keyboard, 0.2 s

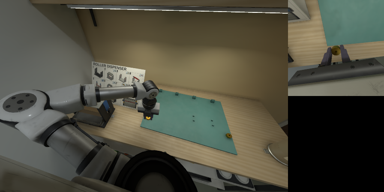R 26 503 307, 1 100 0, 99 -1 -17, 27. Base. Head 14 46. Camera 605, 0 72 69, 100 0 0

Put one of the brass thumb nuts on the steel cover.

> a50 r24 w9 q6 x27
